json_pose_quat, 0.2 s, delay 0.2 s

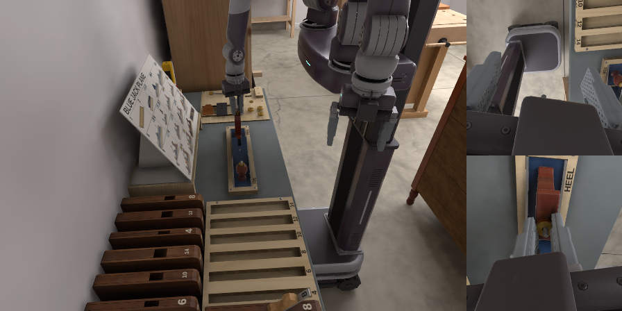R 376 -52 133, -1 0 -100, -96 -26 1, 18. L 131 445 322, 0 -1 -100, 96 -28 1, 94. Base. Camera 400 971 716, 0 -79 -62, -100 4 -5
{"right": {"position": [0.376, -0.052, 0.133], "rotation": [0.001, 0.795, -0.606, -0.004], "gripper": 0.018}, "left": {"position": [0.131, 0.445, 0.322], "rotation": [0.005, 0.799, 0.601, -0.003], "gripper": 0.094}, "base": [0.000, 0.000, 0.000]}

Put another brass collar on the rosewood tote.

{"right": {"position": [0.375, -0.053, 0.134], "gripper": 0.038}}
